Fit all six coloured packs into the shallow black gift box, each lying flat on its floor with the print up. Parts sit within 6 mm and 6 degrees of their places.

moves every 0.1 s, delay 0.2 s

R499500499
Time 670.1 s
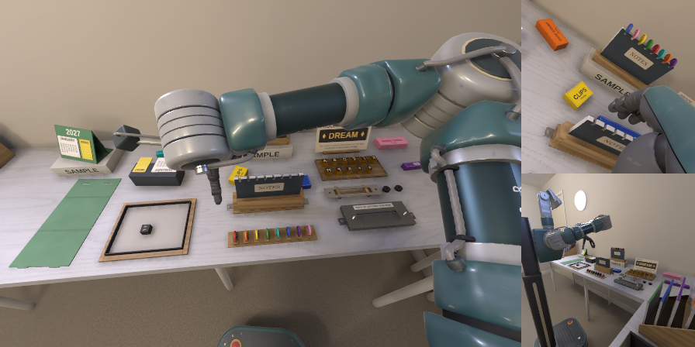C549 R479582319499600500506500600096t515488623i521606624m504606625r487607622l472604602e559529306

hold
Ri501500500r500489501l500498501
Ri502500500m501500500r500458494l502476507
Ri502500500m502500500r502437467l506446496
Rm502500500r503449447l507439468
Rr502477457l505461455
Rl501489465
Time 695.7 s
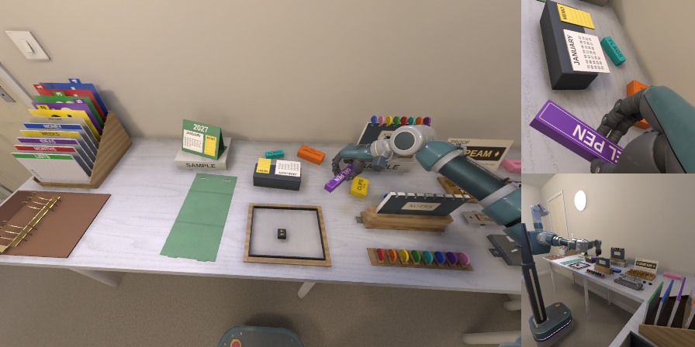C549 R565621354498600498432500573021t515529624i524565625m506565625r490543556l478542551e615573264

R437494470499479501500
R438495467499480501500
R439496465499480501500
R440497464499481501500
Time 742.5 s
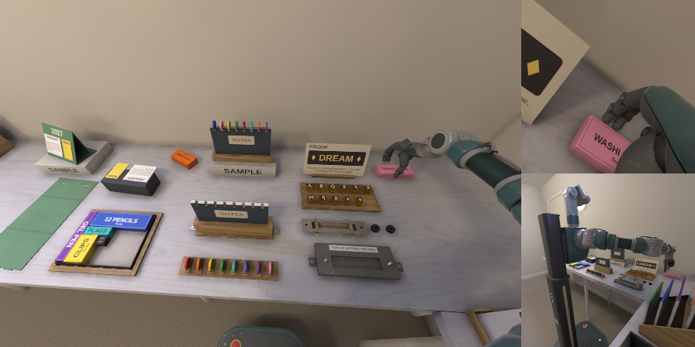C549 R624631375499600499503501600065t515507625i523586626m507587625r490540566l479539559e611569271

R506506502
R501502499
hold
hold
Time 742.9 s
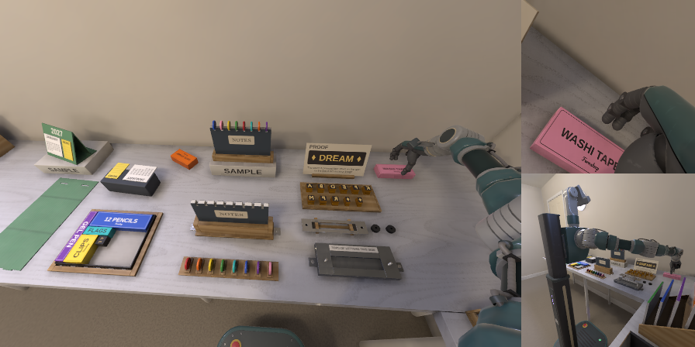C549 R634635379499600499503501600065t515507625i523586626m507587625r490540566l479539559e604573280

hold
hold
R497498498
hold
R497498498
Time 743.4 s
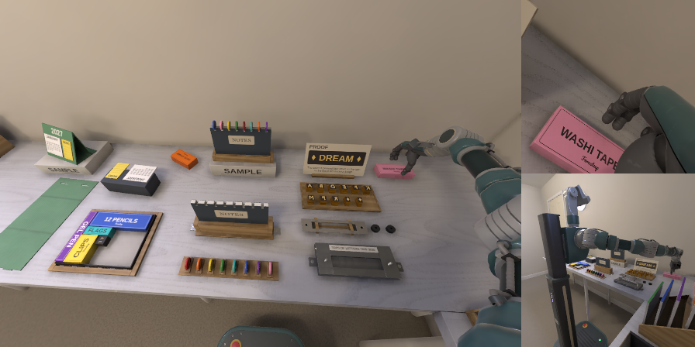C549 R634635379500600500503500600065t515507625i523586626m507587625r490540566l479539559e604573280

hold
hold
hold
R500504498500501500500
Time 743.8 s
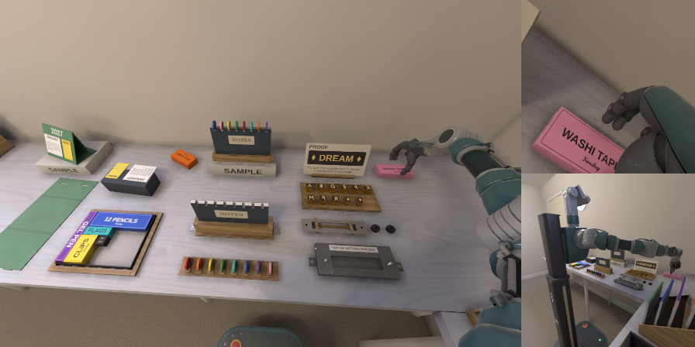C549 R633635379500600500503500600065t515507625i523586626m507587625r490540566l479539559e605573280

R501511499501503500500t500502500i500498500m500497500
R501515499t500505500i500496500m500495500
R500513499
R499508498t500504500i501496500m500495500
R498505498t500504500i501495500m500495500
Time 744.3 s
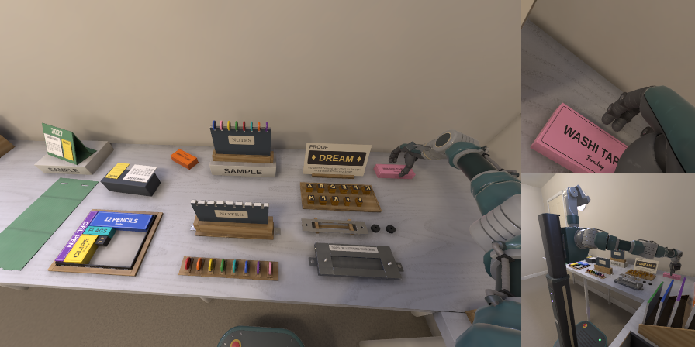C549 R634639380500600500506500600061t515509625i523584626m507584625r490540566l479539559e603575281

Rt500504500m500495500
Rt500504500i500495500m500495500
Rt500499500i500495500m500501500
Rt500502500i499499500m500499500
